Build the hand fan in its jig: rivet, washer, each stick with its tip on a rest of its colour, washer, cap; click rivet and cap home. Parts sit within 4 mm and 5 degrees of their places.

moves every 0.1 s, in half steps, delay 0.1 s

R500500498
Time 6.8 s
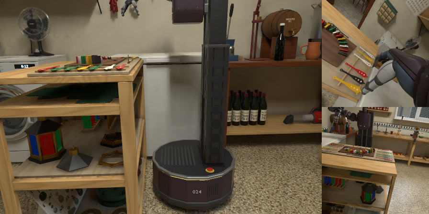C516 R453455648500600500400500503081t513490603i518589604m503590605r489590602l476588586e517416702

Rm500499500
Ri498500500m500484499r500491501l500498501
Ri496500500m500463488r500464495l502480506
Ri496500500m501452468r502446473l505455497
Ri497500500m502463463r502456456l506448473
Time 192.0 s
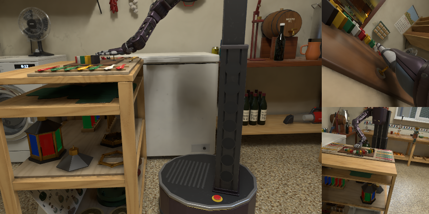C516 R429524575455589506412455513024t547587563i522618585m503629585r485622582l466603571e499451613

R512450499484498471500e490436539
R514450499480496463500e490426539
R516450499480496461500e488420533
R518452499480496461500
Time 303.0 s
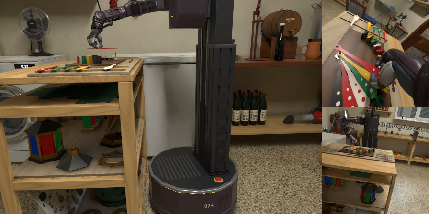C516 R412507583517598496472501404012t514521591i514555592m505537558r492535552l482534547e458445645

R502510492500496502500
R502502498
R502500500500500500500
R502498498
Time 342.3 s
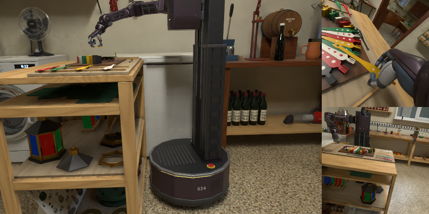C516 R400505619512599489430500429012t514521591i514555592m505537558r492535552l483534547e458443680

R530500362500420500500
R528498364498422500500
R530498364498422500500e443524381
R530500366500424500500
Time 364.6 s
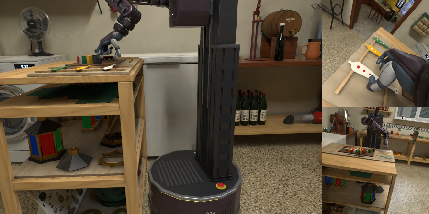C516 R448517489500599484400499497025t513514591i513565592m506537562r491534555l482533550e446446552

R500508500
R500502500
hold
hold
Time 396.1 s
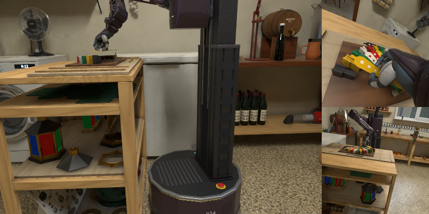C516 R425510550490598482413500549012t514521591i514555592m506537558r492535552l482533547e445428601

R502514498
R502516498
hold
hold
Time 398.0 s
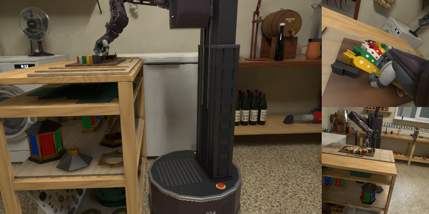C516 R425514550489597480412500548012t514521591i514555592m506537558r492535552l482533547e445432601

Rt498485504i498519504m500500503r500499502l500500502
Rt499482510i498524512r500499503
Rt499483512i499519512m500500503l500499502
hold
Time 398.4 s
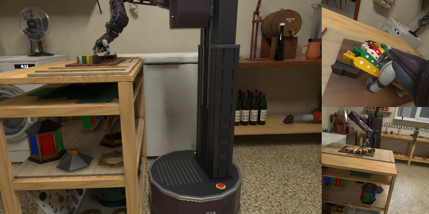C516 R425513550488597480412499548039t513504600i512573602m506537561r492534554l482533549e445432601

Ri501510503r500500501
Rt500498501i500511500
Ri500511499
Ri499512498
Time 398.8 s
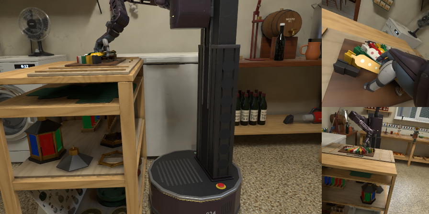C516 R425513550488597480412499548046t513498604i514577606m506537562r492534555l482532550e445432601

Ri499511498
Ri499506498
hold
Ri498504498
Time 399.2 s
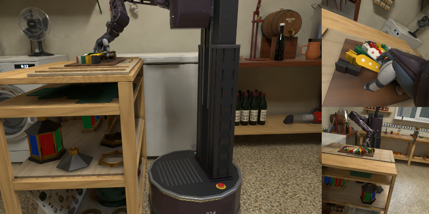C516 R425513550488597480412499548048t513498604i514581604m506537562r492534555l482532550e445432601

R498508502i498502499
R500504502i498501500
R500496502e502490504
R498482500i498500500e506480502
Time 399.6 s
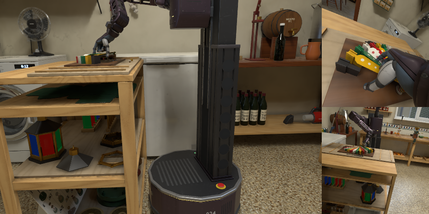C516 R425513550488597480412499548048t513498604i513581605m506537562r492534555l482532550e445431601

R498464500e510468507
R490458503500496500500
R478464507500492500500i501499500
R461480514502486500500
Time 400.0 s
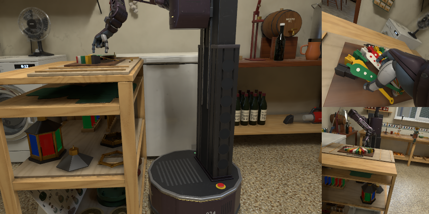C516 R422507551489597480411500546048t513498604i512581604m506537562r492534555l482532550e447426604

R443490521502482498500e515506545
R431498524502478498500e515526557
R425500526502476500500e515538559
R424500529502476502500e513546547
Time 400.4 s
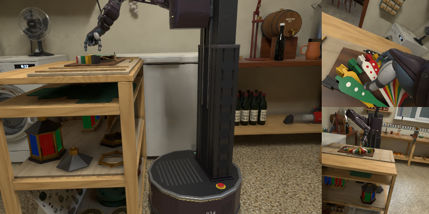C516 R410506555493598480406501534048t513498604i513580604m506537562r492534555l482532550e450429613

R422498529504476502500e512542541
R422498529504476500500e508534526
R424498529502476500500
R424498529502476500500
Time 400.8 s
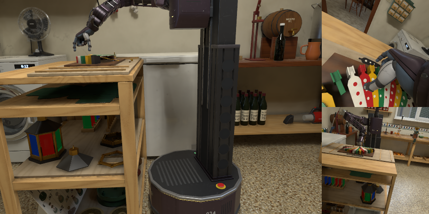C516 R394506561497598481402500518048t513498604i513580604m506537562r492534555l482532550e451435619

R426500528502476500500e496514496
R427508526504476502500e491524490
R433520524502478502500
R447536519502484502500
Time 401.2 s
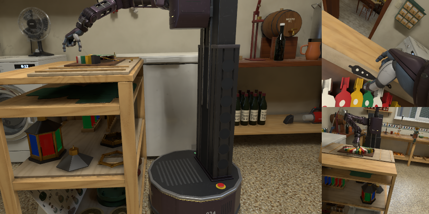C516 R379508567500598482400500501048t513498604i513580604m506537562r492534555l482532550e450439617

R465550512502488502500
R482550505
R494538500
R500522500
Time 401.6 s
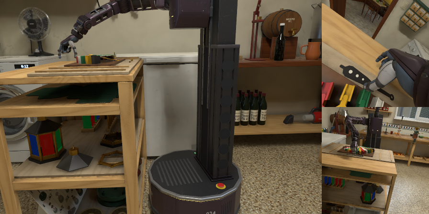C516 R375517568500599483400500497048t513498604i513580604m506537562r492534555l482532550e448445613

hold
hold
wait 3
R504498498
R504498496
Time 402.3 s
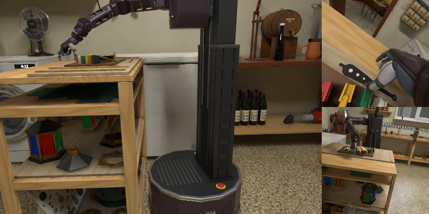C516 R375518568500599483400500497048t512498604i513580604m506537562r492534555l482532550e448446613

hold
hold
Rt501499500
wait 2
R500508500t502499500
R498516502t502498500
R500522502
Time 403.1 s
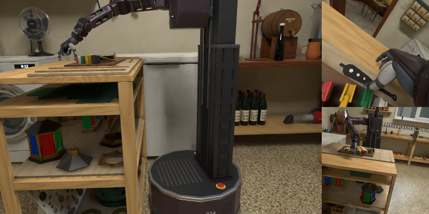C516 R375518568500599483400500497047t512499604i513580604m506537562r492534555l482532550e447447613

R502520500t502498499
R504518498500500500500
R504520498
Rt500496499
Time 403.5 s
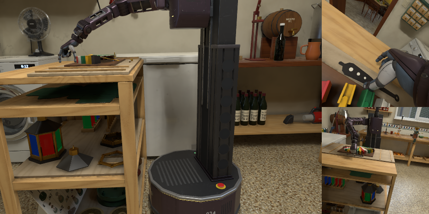C516 R375521568501598483400501497045t514501603i513580604m506537562r492534555l482532550e447449612

hold
Rt499495499
Rt498495500
Rt498495500
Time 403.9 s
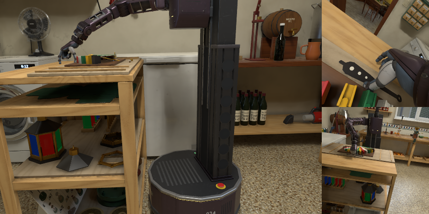C516 R374522568501598483400500497046t514500603i513580604m506537562r492534555l482532550e447449612

Rt498495500
Rt498495499
Rt498495499
hold
Rt497496499
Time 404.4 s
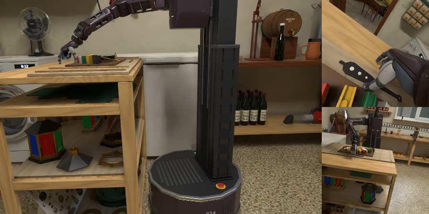C516 R374522568501598483400500497049t514497603i513580604m506537562r492534555l482532550e447449612

R500500502
R496500500
R490500501
R486500499t498499500
R486500499t499501500
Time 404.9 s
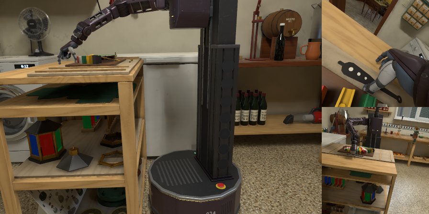C516 R373522568501599483400500497053t512493602i513580604m506537562r492534555l482532550e447450610

R486500497t499503501
R486498499t500505501
R484500499t500506501
R488500499t500506501
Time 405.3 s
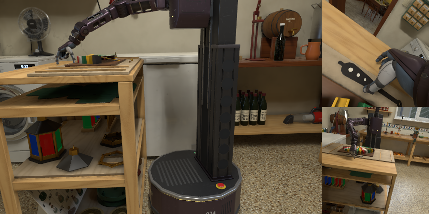C516 R370522568501598483400500497050t511495603i513580604m506537562r492534555l482532550e446451608

Rt499505500
hold
Rt499504500
hold
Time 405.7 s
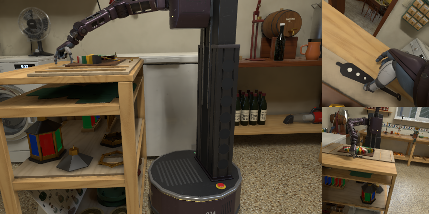C516 R369522568501598483400500497048t511498603i513580604m506537562r492534555l482532550e445451607

Rt500504500
R500498498500500500500t501503499i500497497
R500496498t502508494i500488487
R500492498t501511487
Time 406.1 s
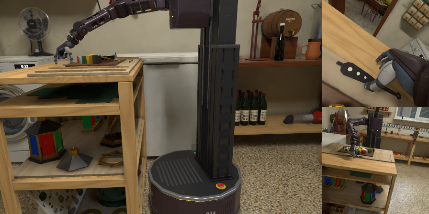C516 R369522568501598483400501497037t513504601i513571597m506537562r492534555l482532550e445451607

R502488500t501509488i501491490
R504486500t500508492i501492497
Rt501507498i501495500
R502494498i500495500
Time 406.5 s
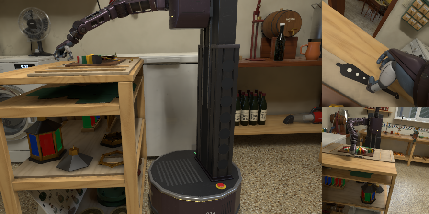C516 R369520568501598483400501497023t513514591i514562592m506537562r492534555l482532550e446450608

R504496498
R506496496t500502500
R508498496
R510498493t499498499i500499500
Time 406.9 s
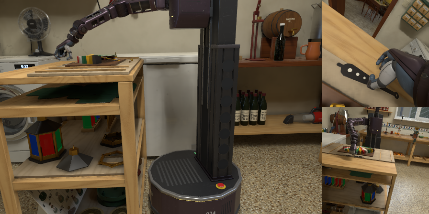C516 R369520568501598483400500497019t514517591i514561591m506537562r492534555l482532550e446450608

R512500493t500500499i500497499m500500499r500500499l500501499
R512498493t500501500i500500501m500500501r499500500l500501500
R512498493t500502500i500498500m499500500r500500499
R512498493i500502500r500500501l500500501
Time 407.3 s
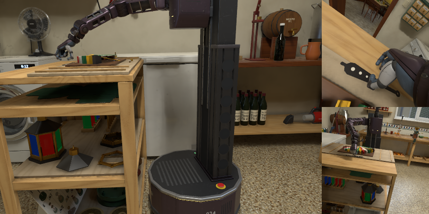C516 R371520567501598483400500497017t513518590i514559592m505537562r492534555l482533550e446449609

R512500493500500502500i500501500
R512500493
R512500493
R512498493
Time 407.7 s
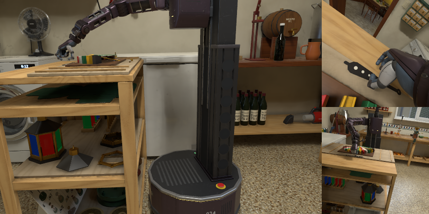C516 R373520566500598483400500497018t513518590i514560592m505537562r492534556l482533550e446449610

R512500493
R512500495
R508504496
R506504498
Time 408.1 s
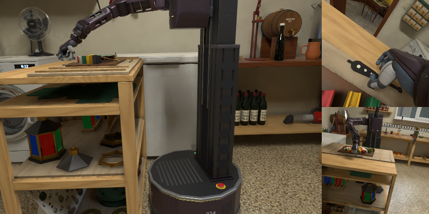C516 R374521565500598483400499497018t513518590i514560592m505537562r492534556l482533550e447449611

hold
hold
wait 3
R504508496500496500500
R506514494500490500500
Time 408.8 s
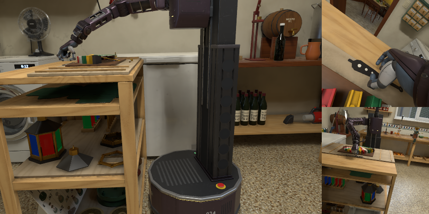C516 R375521565500598483400500497018t513518590i514560592m505537562r492534556l482533550e447449611

R506520494
R504516498500496500500
R502514498
R502508498
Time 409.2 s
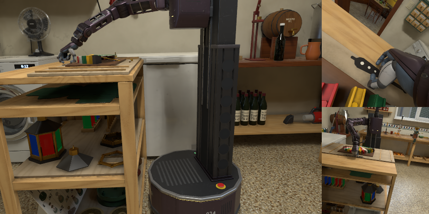C516 R375525565501598483400500493018t513518590i514560592m505537562r492534556l482533550e447452610

R502504498
hold
Rt501500501
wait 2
Rt501504501i500495500
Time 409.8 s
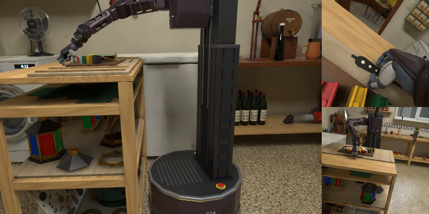C516 R375526565501598483400500493017t514519590i514560592m505537562r492534556l482533550e447452610

hold
Rt501504500i501495500
Rt501504500i501495500
Ri501495500
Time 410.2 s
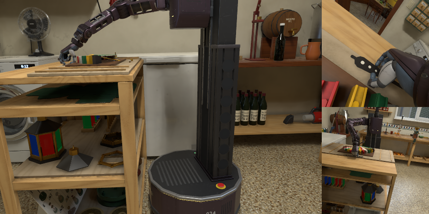C516 R375525565501598483400500493013t514521591i515555592m505537562r492534556l482533550e447452610

Rt500500499i500498499r500500499
Rt500501499m501500499r500500498l500500498
Rm501500498r500500497
Rm500500497
Rr500500498l501500498
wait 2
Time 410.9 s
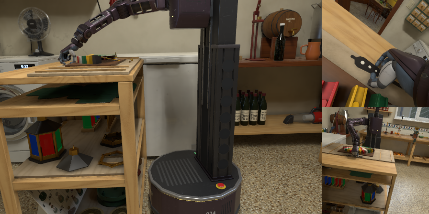C516 R375526565501598483400500493013t514521590i514555592m505537559r492534552l482533547e447452610

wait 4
R500496498
R500488498
R500478498
R502470500t500502499i500497499m500500499r500501499e500480506
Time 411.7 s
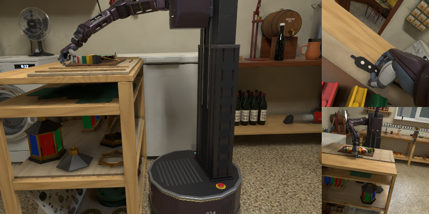C516 R375524564501598483400500493013t514521590i514555592m505537559r492534552l482533547e447451610

R504462500e502472508
R504452500
R502450498
R502456498
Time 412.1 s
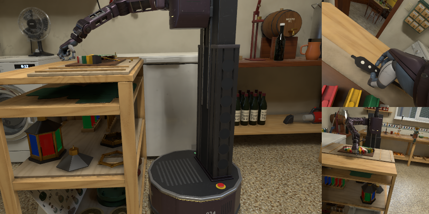C516 R375517565501598483400500493012t514521590i514556592m505537558r492534551l482533547e447446612

R502466498
hold
hold
hold
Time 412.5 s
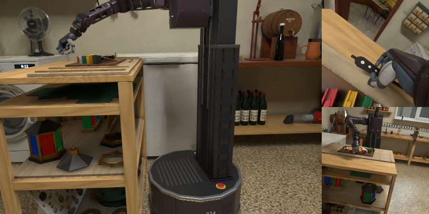C516 R375512565501598483400500493012t514521590i514556592m505537558r492534551l482533547e448444613

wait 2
R506490498
R514480495500502500500
R533468488500506500500
R559464481500512500500
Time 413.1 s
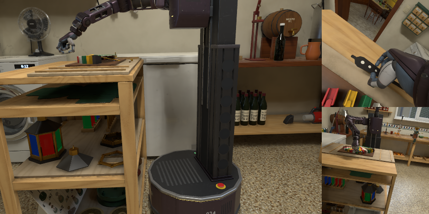C516 R378509564501598483400500494012t514521590i514556592m505537558r492534551l482533547e448442615

R592470471500520500500e520472533
R618484463498526500500e518482529
R636494456498528500500e511490517
R640498454498530500500e500500498
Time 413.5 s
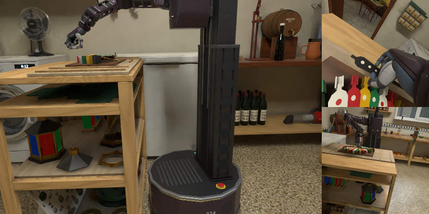C516 R395505559498598482400500507012t514521590i514556592m505537558r492534551l482533547e452438620

R638500454500530498500e491500484
R634502454500528498500e479486457
R612504461500524498500e475468441
R586510471500518500500e476462433
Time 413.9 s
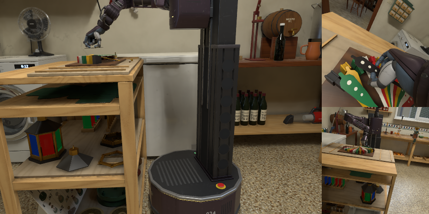C516 R422505550494598481404500528012t514521590i514556592m505537558r492534551l482533547e449435613

R553516483500512498500e483476449
R529516490e490488469
R512510495e495496486
hold
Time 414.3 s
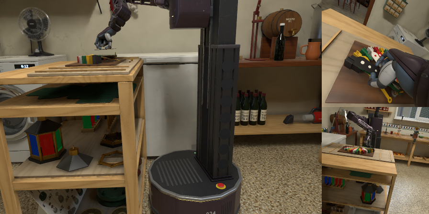C516 R429508548494598481406500533012t514521590i514556592m505537558r492534551l482533547e446432606

hold
hold
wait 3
R502492500e502488500
R502484498e504476496
